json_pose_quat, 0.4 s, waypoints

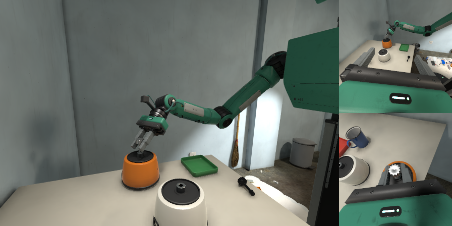R 820 -97 131, 60 50 -63, 63 -78 -2, 28. L 464 382 380, 38 -89 -25, -91 -33 -24, 110. Camera 856 440 348, -26 -95 -19, -96 26 1
{"right": {"position": [0.820, -0.097, 0.131], "rotation": [0.153, -0.852, -0.295, -0.405], "gripper": 0.028}, "left": {"position": [0.464, 0.382, 0.380], "rotation": [0.269, 0.602, -0.514, 0.549], "gripper": 0.110}}

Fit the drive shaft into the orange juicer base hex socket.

{"right": {"position": [0.820, -0.097, 0.129], "rotation": [0.152, -0.852, -0.295, -0.405], "gripper": 0.068}, "left": {"position": [0.464, 0.382, 0.381]}}
